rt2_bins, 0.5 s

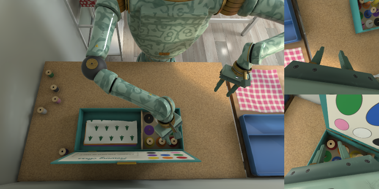R 612 11 78, 42 32 -85, 62 -78 1, 41. L 412 243 143, 34 -17 -93, -43 -90 1, 48. Base. Camera 706 -149 842, -37 3 -93, 1 100 3

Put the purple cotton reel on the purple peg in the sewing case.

0 124 72 155 128 128 120 154 128 128 128 128 128 128 143 128 128 128
